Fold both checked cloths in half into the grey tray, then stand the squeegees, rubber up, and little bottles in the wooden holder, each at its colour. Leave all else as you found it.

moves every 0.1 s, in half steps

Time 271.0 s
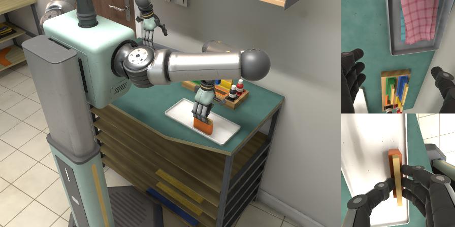C540 R532730521495600493436491424006t500487645i523513646m500511647r477512646e559630463 L480703641526596510561476575110t500565645i523438647m500437646r477437647e389613638

Ri500496500r500495500
Rt500499499i500495500r500499500
Ri500495500r500501500
Rt500506498i500498499m500496499r500497499
R498496501t500518492i500494496m500490496r500491496
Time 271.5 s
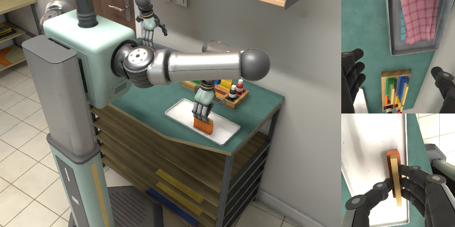C540 R532730521495600493436491424007t500485645i523508647m500510647r477510647e559630463 L480703641526596510561476575110t500565645i523438647m500437646r477437647e389613638

R499482502t500527486i500489494m500485494r500485494
R502464508t500529483i500486493m500484492r500484493
R509456533
R519456561t500527484
R525470584e503468574
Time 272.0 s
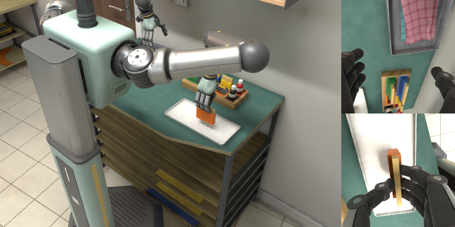C540 R535721530495600493436491424003t500488644i523509646m500508646r477509646e559625468 L480703640526596510561476575110t500565645i523438647m500437646r477437647e389613638

R530486596i500485493e499474589
R533492599e496482592
R531492599e491488591
R529492594502500499500e488492586
R530492596e482492588
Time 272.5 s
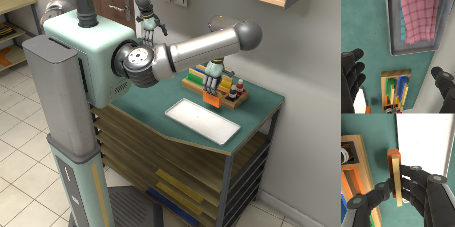C540 R545719558495600493436491424003t500488644i523509646m500508646r477509646e558621492 L480703641526596510561476575110t500565645i523438647m500437646r477437647e389613638

R531492599
R532492595
R530492587
R525496576
R517500555
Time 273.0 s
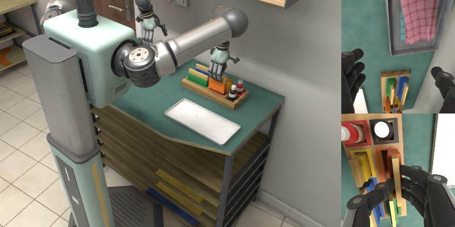C540 R553719582495600493436491424003t500488644i523509646m500508646r477509646e551621516 L480703641526596510561476575110t500565645i523438647m500437646r477437647e389613638

R511504532
R506502513
hold
hold
hold
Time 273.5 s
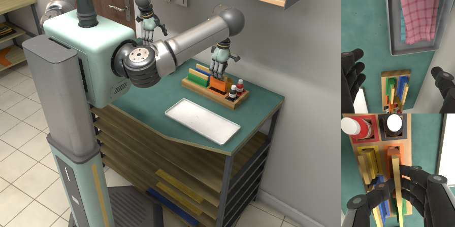C540 R554719585495600493436492424003t500488644i523509646m500508646r477509646e549622520 L480703641526596510561476575110t500565645i523438647m500437646r477437647e389613638

hold
hold
R497502497
R497506497501502502500
R499508496499502502500
R499508496
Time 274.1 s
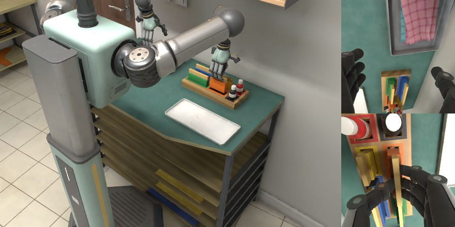C540 R554721585494600493436490424003t500488644i523509646m500508646r477509646e549623521 L480703641526596510561476575110t500565645i523438647m500437646r477437647e389613638

R497510497
R499510498t500526485m500484492r500484492
R499508498
R499508498
R499508496
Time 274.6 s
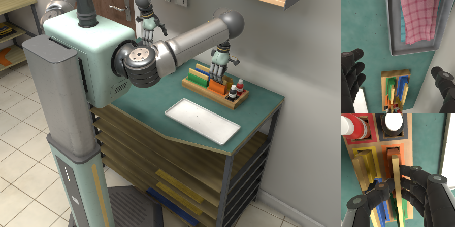C540 R554724585494600493436490424003t500488644i523509646m500508646r477508646e549625521 L479703641526596510561476575110t500565645i523438647m500437646r477437647e389613638

R499508496
R498508499
R498510499
R499510498
R499508498
